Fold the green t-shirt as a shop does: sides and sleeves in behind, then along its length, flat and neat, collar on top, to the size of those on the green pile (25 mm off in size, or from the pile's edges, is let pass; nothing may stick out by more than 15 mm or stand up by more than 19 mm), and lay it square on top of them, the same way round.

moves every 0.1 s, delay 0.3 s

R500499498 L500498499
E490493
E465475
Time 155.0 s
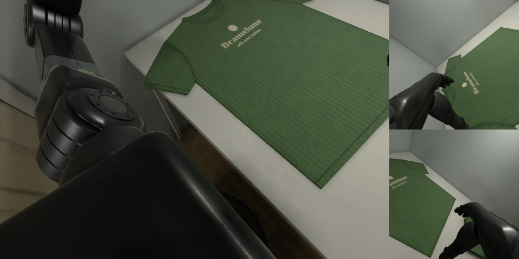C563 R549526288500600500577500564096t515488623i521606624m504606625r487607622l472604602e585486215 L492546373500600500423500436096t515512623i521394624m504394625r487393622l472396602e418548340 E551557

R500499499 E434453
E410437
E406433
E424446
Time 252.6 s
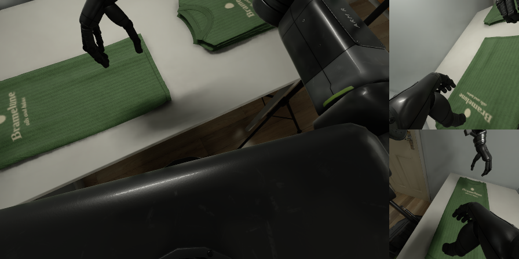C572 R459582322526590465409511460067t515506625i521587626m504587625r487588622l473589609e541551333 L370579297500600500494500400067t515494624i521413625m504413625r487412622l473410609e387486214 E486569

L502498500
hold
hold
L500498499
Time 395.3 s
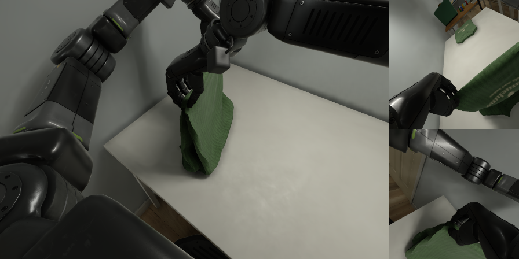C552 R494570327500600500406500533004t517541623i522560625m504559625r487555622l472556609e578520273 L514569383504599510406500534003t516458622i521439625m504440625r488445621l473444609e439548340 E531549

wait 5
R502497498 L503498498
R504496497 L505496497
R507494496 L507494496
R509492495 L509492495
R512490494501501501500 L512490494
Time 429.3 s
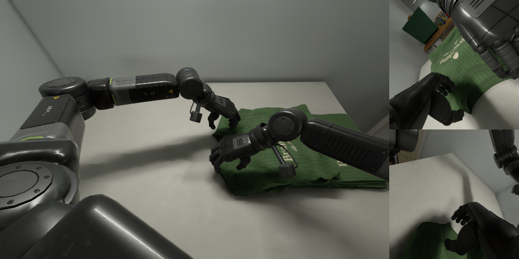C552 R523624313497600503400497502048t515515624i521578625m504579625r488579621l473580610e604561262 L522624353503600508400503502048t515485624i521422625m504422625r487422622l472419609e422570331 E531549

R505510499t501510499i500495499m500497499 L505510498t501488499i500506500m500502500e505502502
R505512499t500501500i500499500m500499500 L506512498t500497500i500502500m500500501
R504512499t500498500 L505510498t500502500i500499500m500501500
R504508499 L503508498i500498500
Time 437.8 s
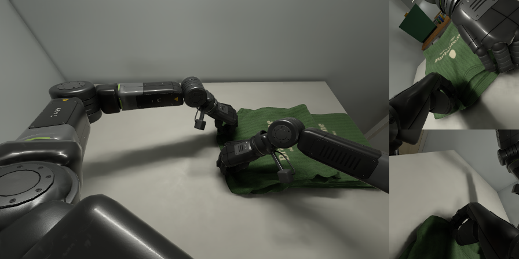C552 R525631313497600503400497502000t515544622i521557625m504556624r488553622l473555610e603567261 L524631353502600508400502502000t514449619i521445624m504446623r487447622l472445609e425572332 E531549

R492484499500500499500 L493484499500500501500
R491485499500500499500 L491485499500500501500i499511496
R490487499500500499500 L490487499500500502500t501512505i500498501m500498502r500502500l500502500
R493491499 L494491499t501508505i500502501m500502502r500506500l500505500
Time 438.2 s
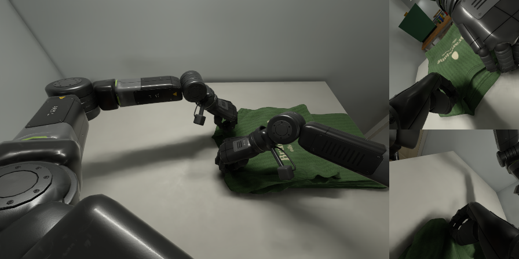C552 R523626313499600503400499502000t515544622i521557625m504556624r488553622l473555610e603563262 L522626353501600508400501502000t514449619i521445624m504445623r487447622l472445609e423570332 E531549

L498496499i500503500r500501500l500502500
Li500505500m500505500
Lt501497499i500503499m500502499
R500499499 Lt502486495i499508497m500504498
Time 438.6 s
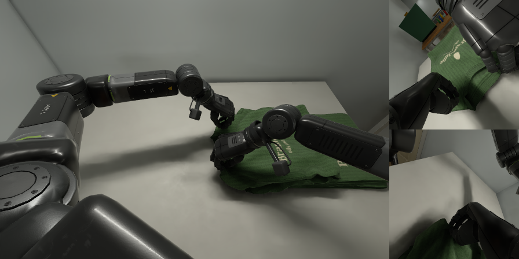C552 R520622313500600503400500502000t515544622i521557625m504556624r488553622l473555610e602561264 L520622353499600508400499502000t515457624i521445626m504446626r487451622l472448609e422568332 E531549

L500498498t502480491i499511495m500505497
Lt502486494i499508497m500503498r500499500l500499500
L501498499t501502499i500496500m500491501r500490501l497489502
L502499500t500526502i501479501m500478502r500479501l499477502
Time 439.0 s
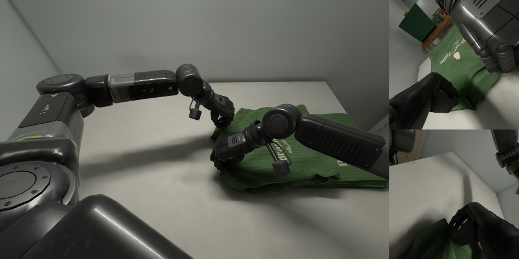C552 R520622313500600503400500502000t515544622i521557625m504556624r488553622l473555610e601561264 L520622353499600508400499502000t514455623i521447625m504449625r487449622l472447609e422568332 E531549

L503499500t501533502i501468500m500467501r499468500l500474501
L503500499t500534501i500473500m500476500r501475499l503482499
L504500499i499485499m500485499l502486498
L505500499t500509499r501494499l501491498
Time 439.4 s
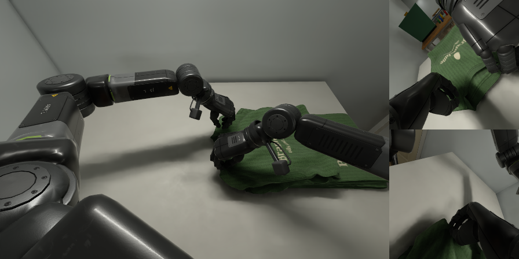C552 R520622313500600503400500502000t515544622i521557625m504556624r488553622l473555610e601561264 L520622354499600508400499501028t515473625i522429626m504429626r487430623l470427612e422568332 E531549

L505500500500500499500
L505501500l500497499
L505501500
L505501499
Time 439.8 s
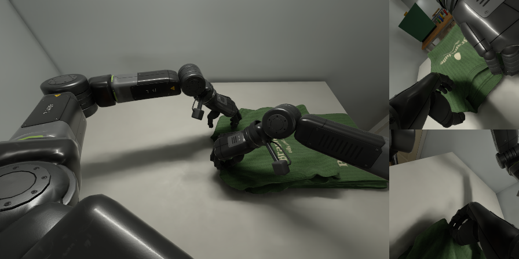C552 R520622313500600503400500502000t515544622i521557625m504556624r488553622l473555610e601561264 L522623354499600508400499502062t515492624i521414625m504414626r488414622l472414610e423569332 E531549

L505502499
L506502500
L506503500
L506503500501500499500
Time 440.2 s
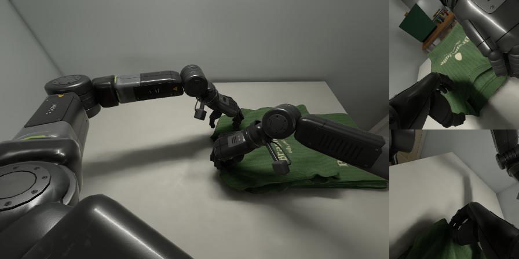C552 R520622313500600503400500502000t515544622i521557625m504556624r488553622l473555610e601561264 L524624354500600508400500502063t515492624i521414625m504414625r488414622l472412609e425570333 E531549

L505504499
L503504499
L502503499
L501503500
